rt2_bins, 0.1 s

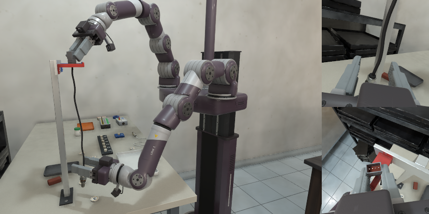R 630 66 525, 64 31 -71, 44 -90 0, 24. L 642 74 155, 63 -77 9, -77 -63 -1, 52. Base. Camera 810 797 513, -56 -80 -22, -82 58 0

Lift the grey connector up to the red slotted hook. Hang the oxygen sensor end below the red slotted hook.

0 128 128 128 127 128 128 123 126 130 128 130 131 129 98 128 128 128
